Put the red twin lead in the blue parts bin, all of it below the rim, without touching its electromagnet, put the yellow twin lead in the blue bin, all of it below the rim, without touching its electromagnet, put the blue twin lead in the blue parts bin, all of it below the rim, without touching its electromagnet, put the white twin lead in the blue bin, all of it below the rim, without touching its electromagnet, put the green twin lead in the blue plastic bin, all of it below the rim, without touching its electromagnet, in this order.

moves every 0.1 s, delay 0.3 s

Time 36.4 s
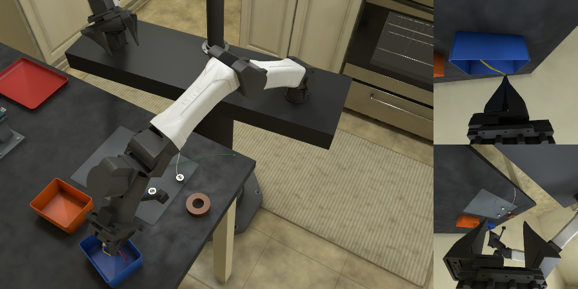C552 R437669461536579451593472523075 L445706332462572442584500445000

hold
hold
hold
L501508501501500499513
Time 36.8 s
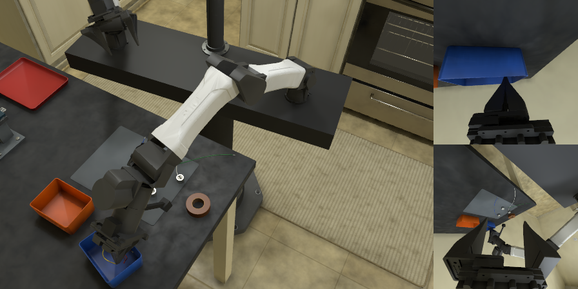C552 R437669461536579451593472523075 L446710330461572442583500445000

hold
hold
hold
hold
L502503502
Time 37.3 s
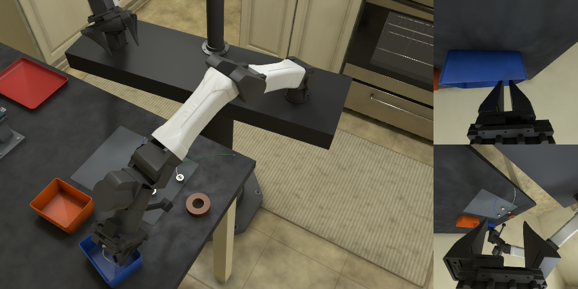C552 R437669461536579451593472523075 L446711330462572442583500445013

L504498505
L508489507502500499500
L510476509502500498500
L507460511502500499500
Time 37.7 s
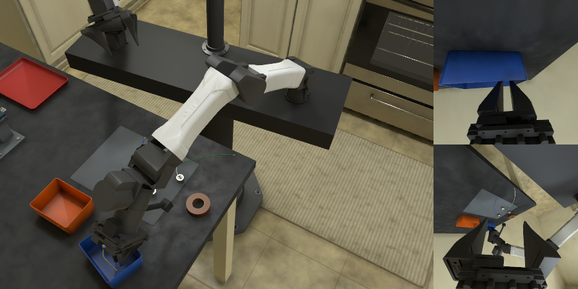C552 R437669461536579451593472523075 L446710331462572442583500445013

L509452510502500499500
L506455511502500499500
L506464509
L503479507
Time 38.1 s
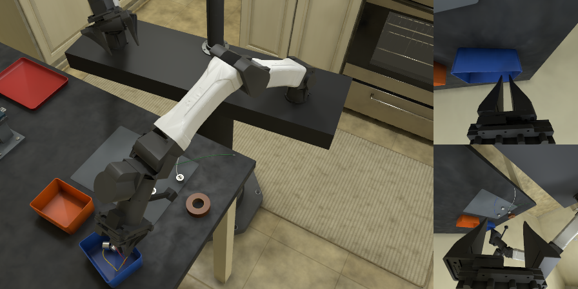C552 R437669461536579451593472523075 L449703334464576445583500445013

L501489504
L499495502
hold
L499496502500500500507
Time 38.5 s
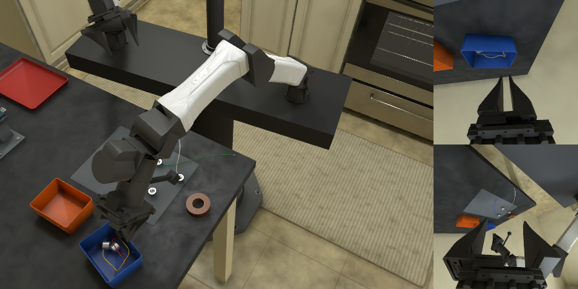C552 R437669461536579451593472523075 L451693337465576446583500445013

L499496506501498500500
L498497512501496500500
L497501523502492500500
L497506534504489499500
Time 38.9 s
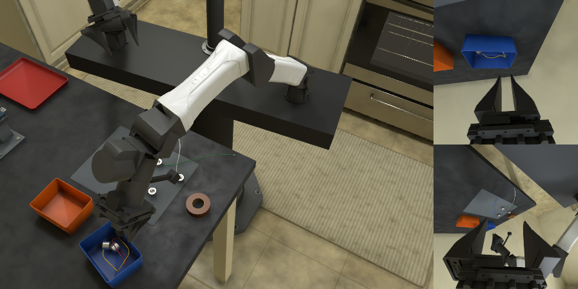C552 R437669461536579451593472523075 L452693338465577447583499445020

L498512546507485498500
L500514553508482498500
L502514558508481497500
L501513558508480497500
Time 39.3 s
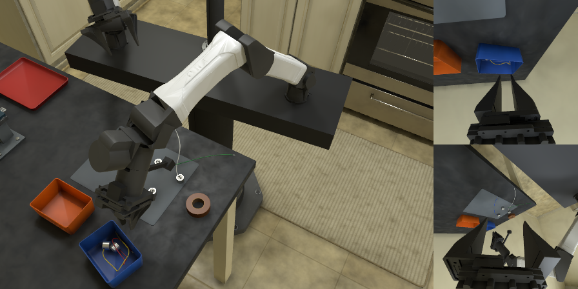C552 R437669461536579451593472523075 L450694347471579446589501454020

L500512556507480498500
L498511554507480498500
L499510551506482498500
L497507543505485499500
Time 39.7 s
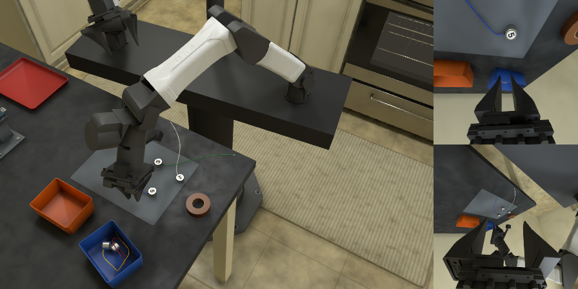C552 R437669461536579451593472523075 L450701368487586450597502477020

L498506532504489499500
L500505522503493499500
L501504512
hold
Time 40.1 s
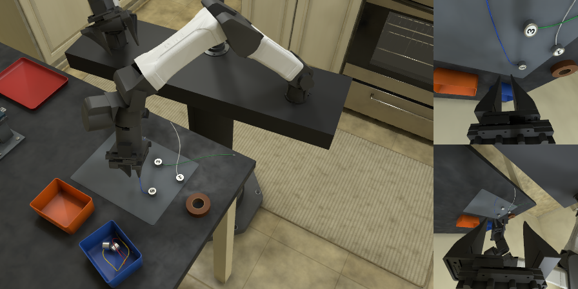C552 R437669461536579451593472523075 L449705385499589455600501499020

hold
hold
L501509503500499498500
L501516504
L502523505501500497500
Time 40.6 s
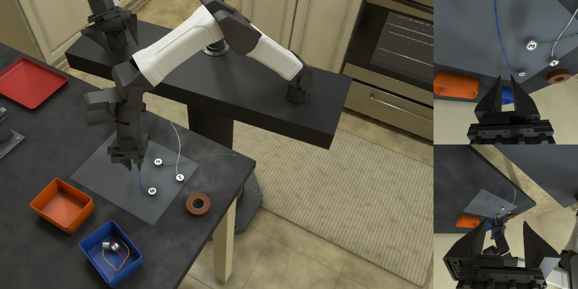C552 R437669461536579451593472523075 L449706389500590457600501503020

L502526505
L501524504500500498500
L501519504
L501514503
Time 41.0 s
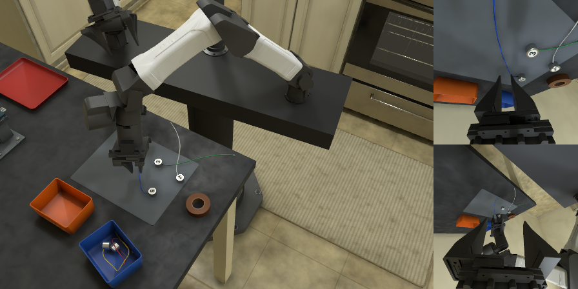C552 R437669461536579451593472523075 L449711390502590457600499504020

L501512502
L501511501
L501511501
L501511501500500499480
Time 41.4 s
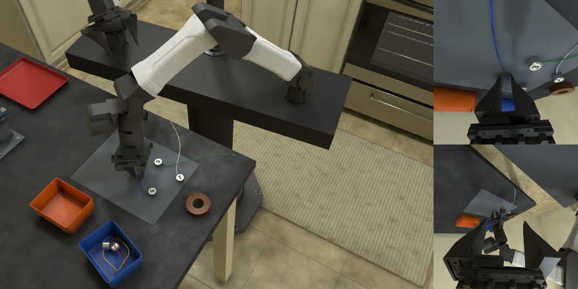C552 R437669461536579451593472523075 L449717391503590457600498504020

hold
hold
L498511502
L498509501
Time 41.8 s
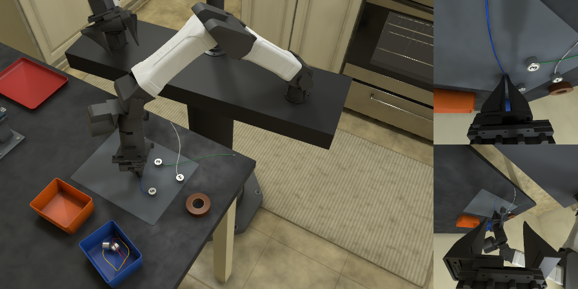C552 R437669461536579451593472523075 L450717391504590457600497503000

L499504500
L498495497
L497486494501500501500
L497481490500500502500
L499483490500499502500
L500486492
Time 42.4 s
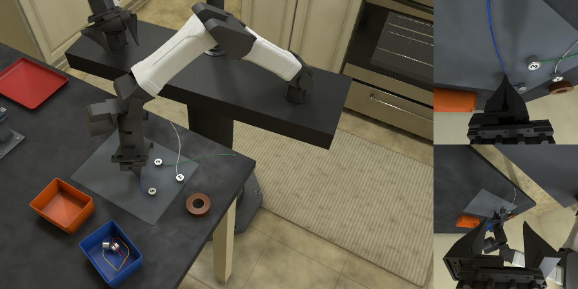C552 R437669461536579451593472523075 L450715391504590457600497504000

L499489495500500502500
hold
hold
hold
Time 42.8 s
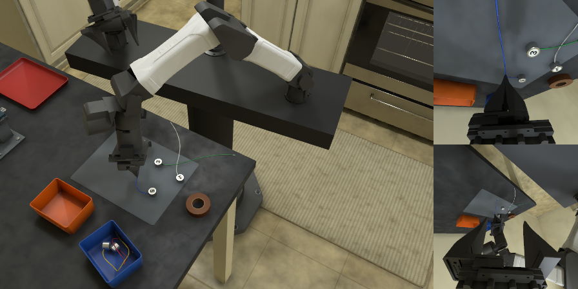C552 R437669461536579451593472523075 L449711388504591458600498504000

hold
L503493496499501501500
L509490493498502501500
L518483488497504501500
L525477483495506500500
L524471481492508501500
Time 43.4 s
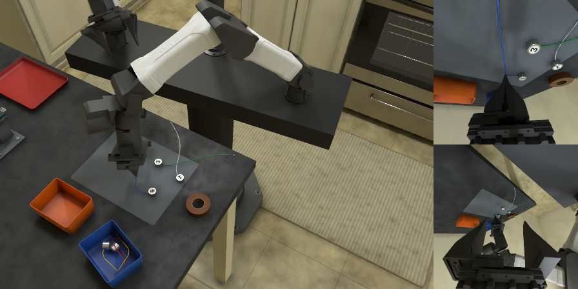C552 R437669461536579451593472523075 L449710387502590457600499504000

L519468483490509501500
L512463489490511501500
L505458494489512501500
L500451493488513502500
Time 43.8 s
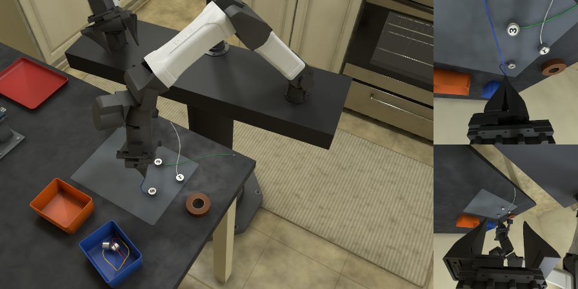C552 R437669461536579451593472523075 L457703382498588452600500497000

L497447488487513503500
L491452483488513503500
L483460478488513504500
L475469467489512505500
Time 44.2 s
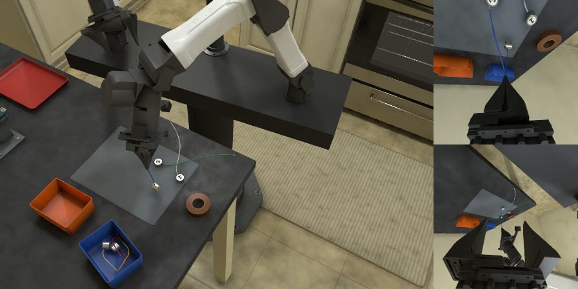C552 R437669461536579451593472523075 L459688379489580442598500481000

L471475458489512506500
L467481451489512506500
L466486450489512506500
L466488451489512505500
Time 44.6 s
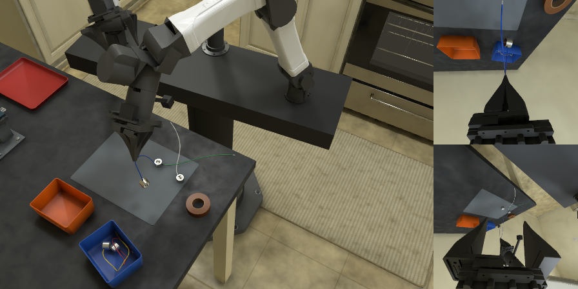C552 R437669461536579451593472523075 L454674371475571434594500465000

L469488455490511505500
L475489461492509504500
L480490467493507504500
L485491476494505504500
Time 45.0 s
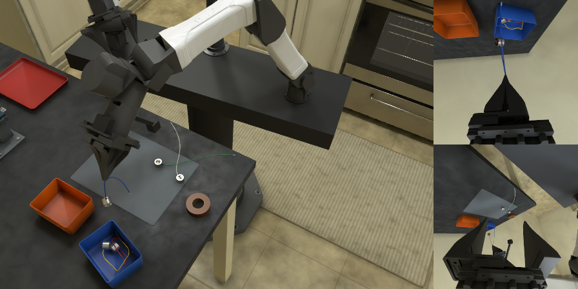C552 R437669461536579451593472523075 L442669354460560431587501451000

L490492484496504503500
L494494490497502502500
hold
hold
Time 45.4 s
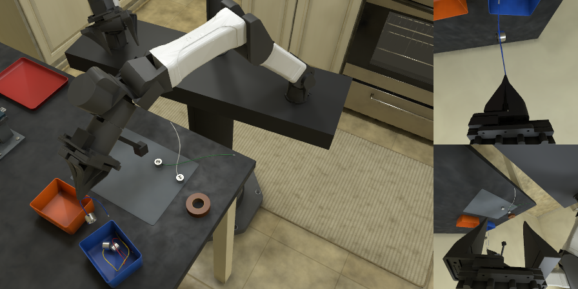C552 R437669461536579451593472523075 L434666342451553431582500442000

hold
hold
hold
hold
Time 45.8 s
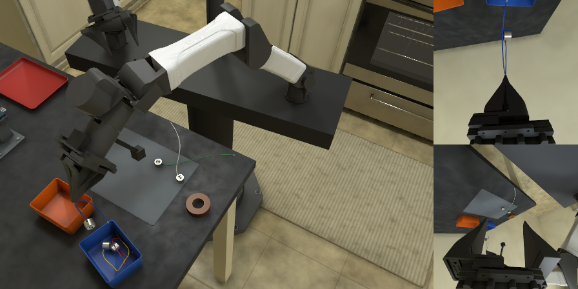C552 R437669461536579451593472523075 L433663340449550430581500441000

hold
hold
hold
hold
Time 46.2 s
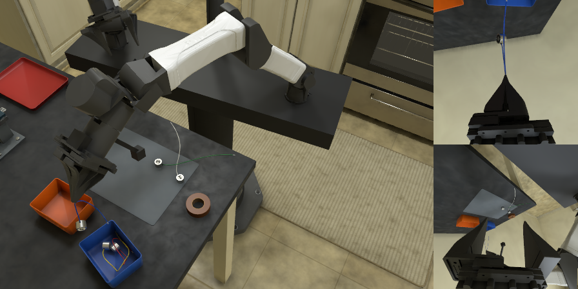C552 R437669461536579451593472523075 L433663340449550430581500441000

hold
hold
hold
hold
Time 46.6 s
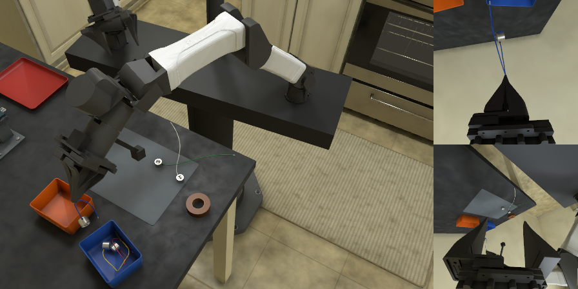C552 R437669461536579451593472523075 L433663340449550430581500441000

hold
hold
hold
hold
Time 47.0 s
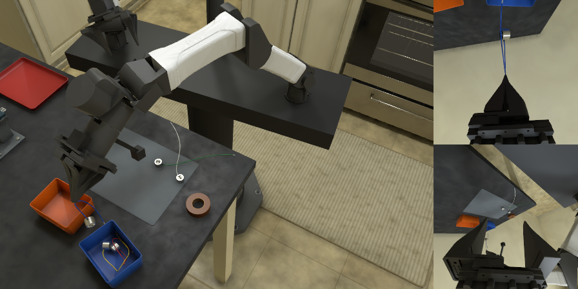C552 R437669461536579451593472523075 L433663340449550430581500441000

hold
hold
hold
hold
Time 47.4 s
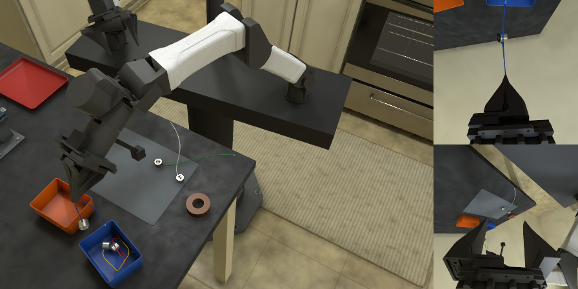C552 R437669461536579451593472523075 L433663340449550430581500441000

hold
hold
hold
hold
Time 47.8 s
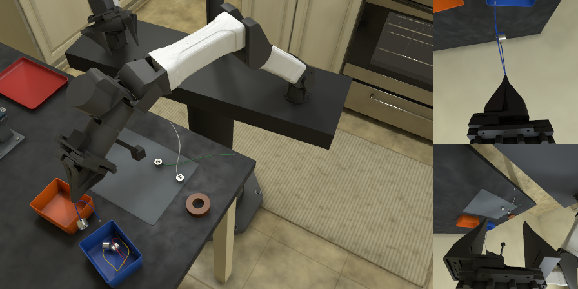C552 R437669461536579451593472523075 L433663340449550430581500441000

hold
hold
hold
hold
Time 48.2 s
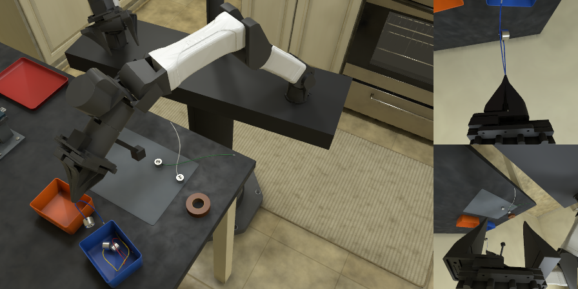C552 R437669461536579451593472523075 L433663340449550430581500441000

hold
hold
hold
hold
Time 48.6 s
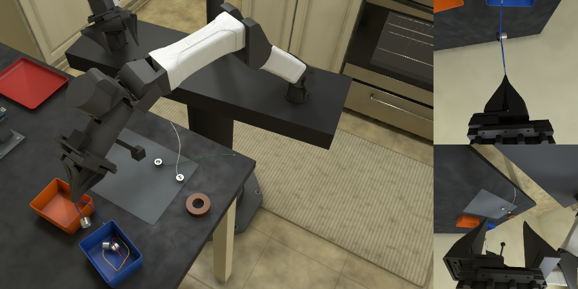C552 R437669461536579451593472523075 L433663340449550430581500441000

hold
hold
hold
hold
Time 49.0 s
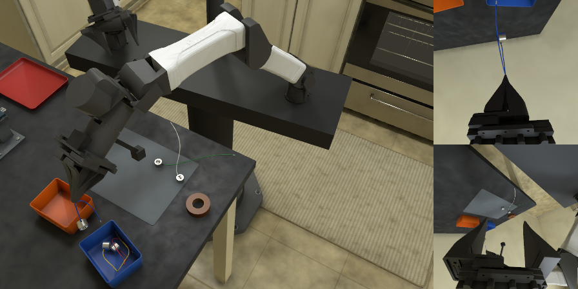C552 R437669461536579451593472523075 L433663340449550430581500441000

hold
hold
hold
hold
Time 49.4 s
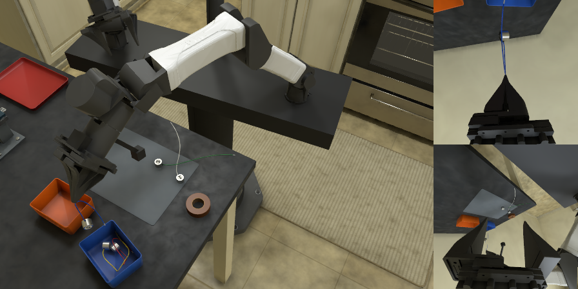C552 R437669461536579451593472523075 L433663340449550430581500441000

hold
hold
hold
hold
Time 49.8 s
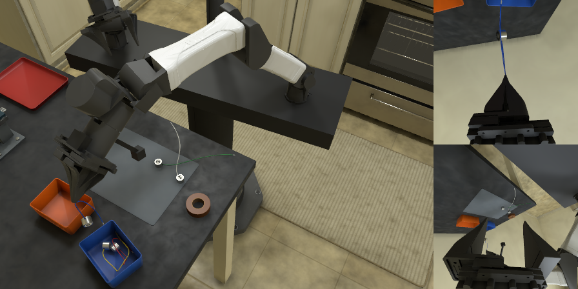C552 R437669461536579451593472523075 L433663340449550430581500441000

hold
hold
hold
hold
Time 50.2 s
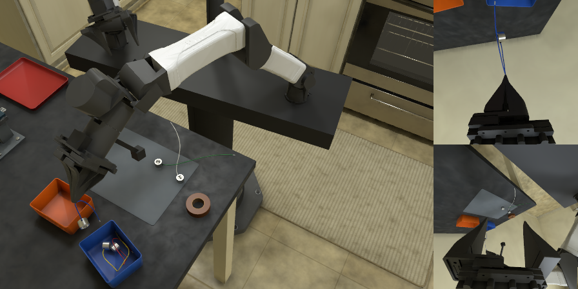C552 R437669461536579451593472523075 L433663340449550430581500441000

hold
hold
hold
L500508498500501499500
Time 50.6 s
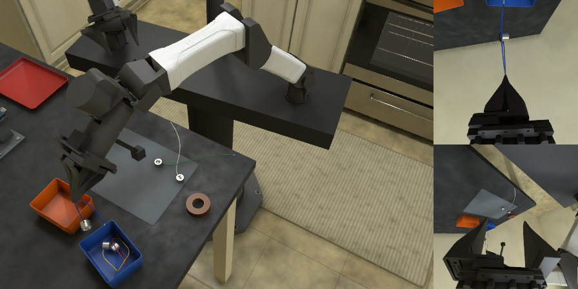C552 R437669461536579451593472523075 L433663340449550430581500441000

L500510497500503499500
L501513497501505500500
L501514496500507500500
L502517496500508500500
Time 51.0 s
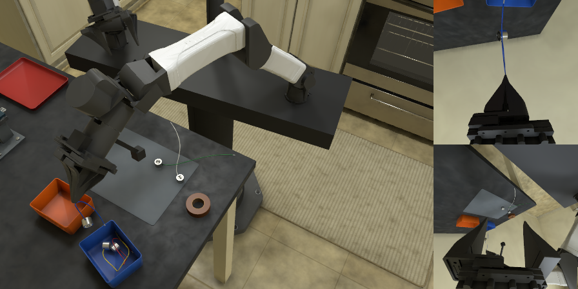C552 R437669461536579451593472523075 L433664340449550430581500441000

L502515496500509500500
L500519499500509500500
L498522501501507499500
L496530505502505498500
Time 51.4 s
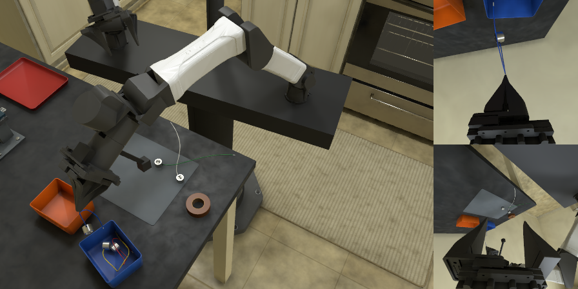C552 R437669461536579451593472523075 L433671339444552435576500434000

L495533507503503497500
L497538506504501496500
L496541507505500495500
L496540507506500494500
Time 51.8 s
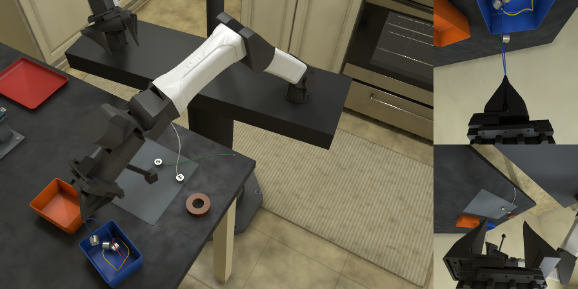C552 R437669461536579451593472523075 L432680340439554442569500427000

L498535504506500493500
L505526496506500494500
L513519490505500495500
L521514484504501496500
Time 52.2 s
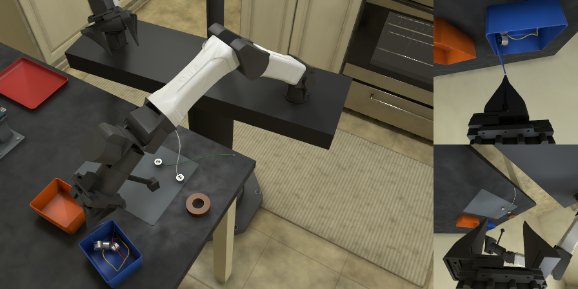C552 R437669461536579451593472523075 L432694342443562446569500427000

L529517479504500496500
L529522479504500496500
L523525483503500496500
L514522490503500496500
